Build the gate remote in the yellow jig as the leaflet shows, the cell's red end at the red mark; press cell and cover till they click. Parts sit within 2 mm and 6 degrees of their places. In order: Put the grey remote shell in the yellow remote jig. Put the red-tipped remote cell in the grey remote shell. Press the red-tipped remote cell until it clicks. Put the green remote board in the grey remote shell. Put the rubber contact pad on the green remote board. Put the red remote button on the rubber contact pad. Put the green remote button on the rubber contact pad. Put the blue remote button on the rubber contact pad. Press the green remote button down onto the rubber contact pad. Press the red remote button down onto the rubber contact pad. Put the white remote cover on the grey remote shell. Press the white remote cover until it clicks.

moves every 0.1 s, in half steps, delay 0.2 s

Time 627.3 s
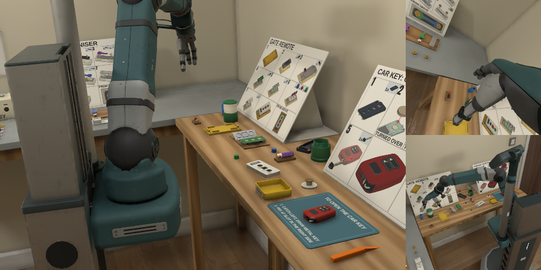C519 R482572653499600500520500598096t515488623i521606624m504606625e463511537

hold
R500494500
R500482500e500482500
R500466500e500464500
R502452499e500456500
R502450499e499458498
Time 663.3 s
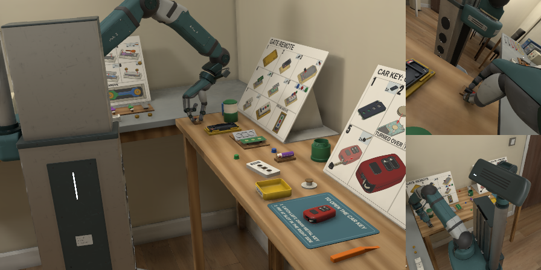C519 R486622664503597476404496472005t515532625i516560626m506543574e452520650

Rt500505500i500499499
Rt500502499i501495498
Rt500503499i501492498m500500498
Rm500500497
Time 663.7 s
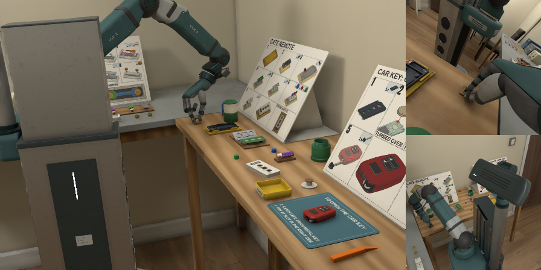C519 R486622664503597476404496472000t516536625i516558626m506543574e452519650

Rt500503499i501493498m500500497
Rm500500497
hold
hold
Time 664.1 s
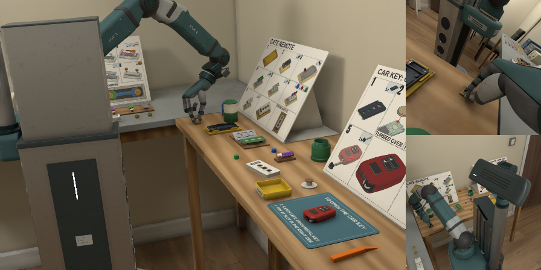C519 R486622664503597476404496472000t516536625i516558626m506544570e452519650

R500486500
R500472500m500500498
R500462500
R500458500
R500462500
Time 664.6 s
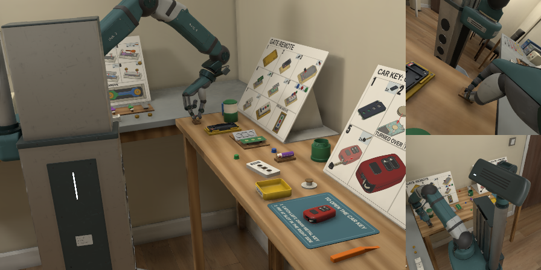C519 R486619664503597476404496472000t515536625i516556626m506544569e451518649

R500470500
R500484500
hold
hold
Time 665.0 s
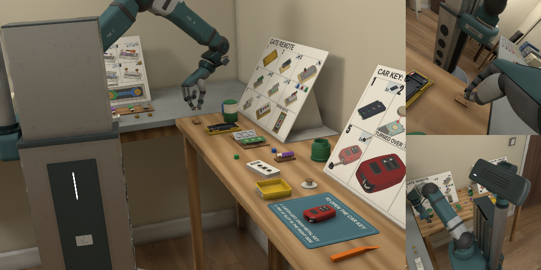C519 R486611664504597476404496472000t515536625i516556626m506544568e448514647

hold
B492500500
B478500500
B464500500
B453500500
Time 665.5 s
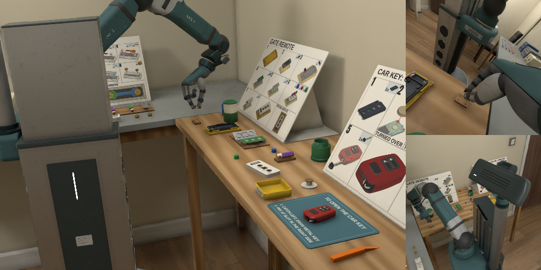C519 R486611664503597475404496472000t515535625i516556626m506544568e448514646

B446500501
B443500501
B445500500
B452500500
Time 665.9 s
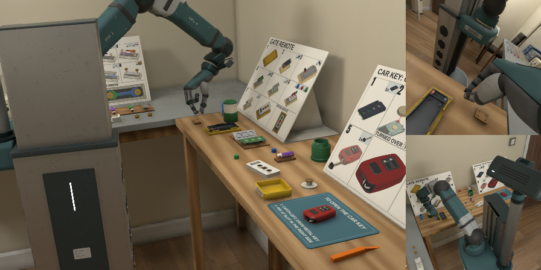C519 R489611641503597476404496472000t515535625i516556626m506544568e452514621

B463500500
B476500500
hold
hold
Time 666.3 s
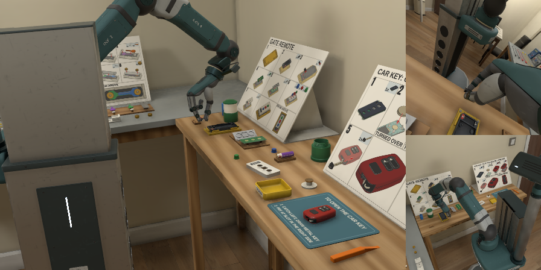C519 R492611622503597476404496472000t515536625i516556626m506544568e455514604

R500500503499502498500 B500500500
R498500501496508493500
R500500503494514484500
R499500508492520478500
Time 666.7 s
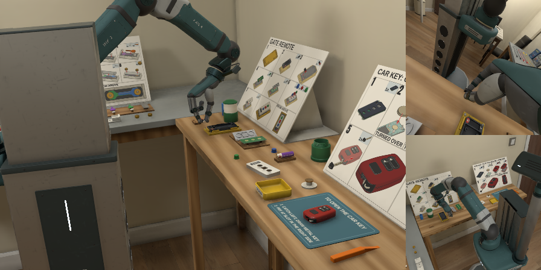C519 R493611621504597475404497473000t515535625i516556626m506544568e454514603

R499500508492526472500
R501500507491534468500
R501502507491542465500
R503502510493546461500
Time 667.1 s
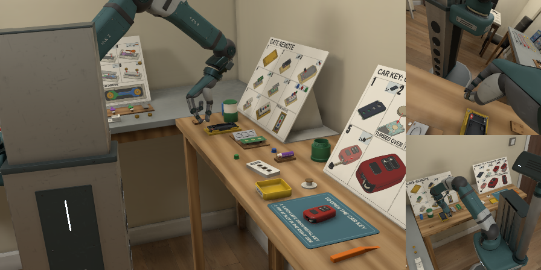C519 R493611622517593468402514490000t515535625i516556626m506544568e451510603

R503500510494550463500t501505498i500496499
R503500510497554463500
R506502510500554466500
R507500508501556467500
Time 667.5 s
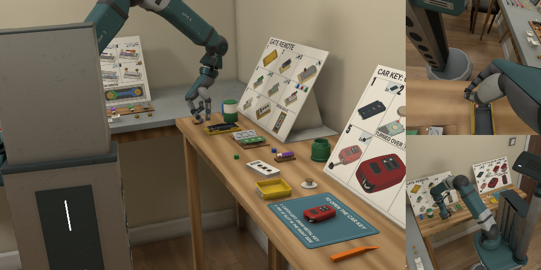C519 R494611624527584454412541523000t516536624i516557626m506544568e446506601

R507500508505556469500
R507500508507556471500
R508500509509558474500
R508500509512560474500
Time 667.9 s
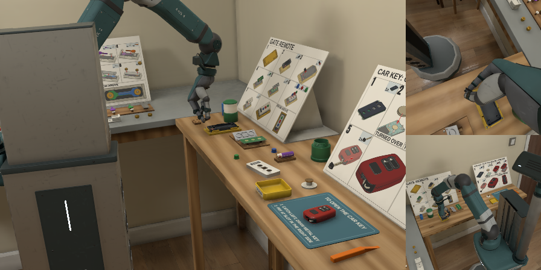C519 R495611626526579445437557553000t516536624i516557626m506544568e443503599

R507498508513560475500
R507498508516558479500
R505498509517558480500
R505498509521558482500
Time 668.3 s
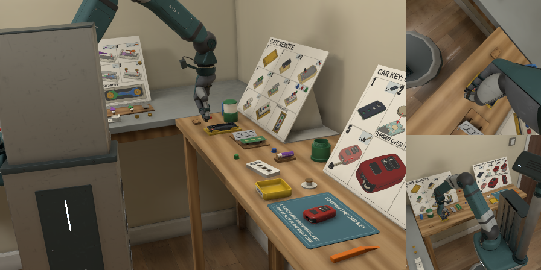C519 R496611628513580442485560579000t516536624i516557626m506544568e439498595

R505498506523558483500
R505498506524558485500
R505498506527558485500
R505498506529556488500
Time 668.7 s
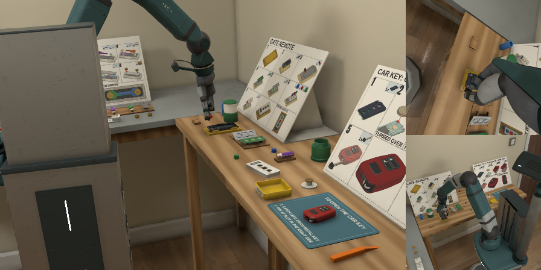C519 R497611630502587450524548584000t516536624i516557626m506544568e436496592

R504498505531554490500
R503500503532552491500
R503498503532550491500
R503498503532544494500
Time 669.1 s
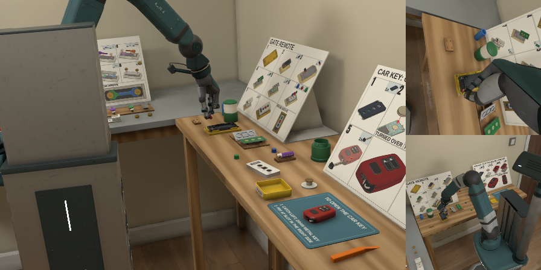C519 R498611632493596475566524571000t516536624i516557626m506544568e431492587

R503500503530540495500
R501502502529536497500
R501504502526532496500
R500508500523526496500
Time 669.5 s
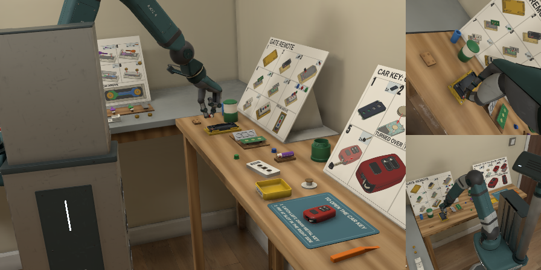C519 R498611634492600500587506548000t516536624i516557626m506544568e429491585

R500512500521522497500
R501520502517516498500
R500528500510510499500t500504499i501494498
R500530500
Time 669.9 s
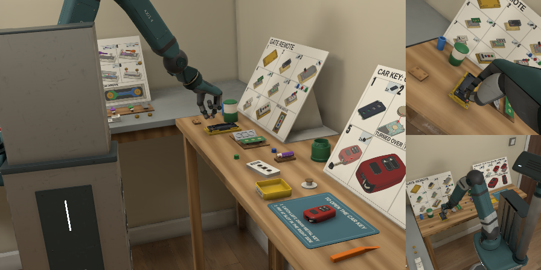C519 R498612635496598517595498532000t516536624i516557626m506544568e429491585

R500524500502502499500
R500512500
R499504498500500500500
hold
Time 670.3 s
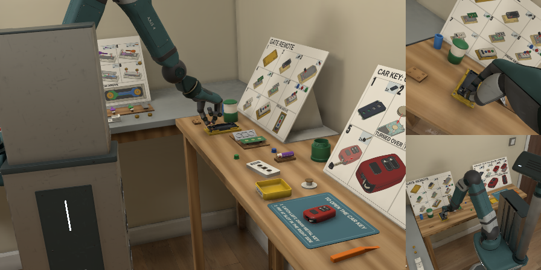C519 R499618635498597522596496527000t516536624i516556626m506544568e434494588

hold
R500502500
R502504499
R503504500
R501504502
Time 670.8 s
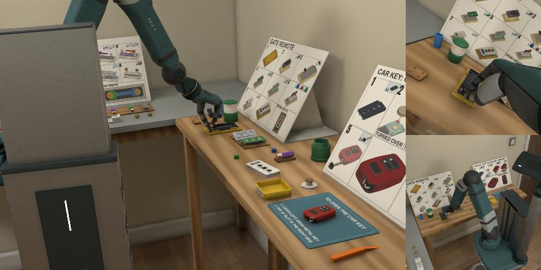C519 R498619635498597522596496527000t516536624i516556626m506544568e434494588

hold
R498500501
R498500501
R498500501500498500500
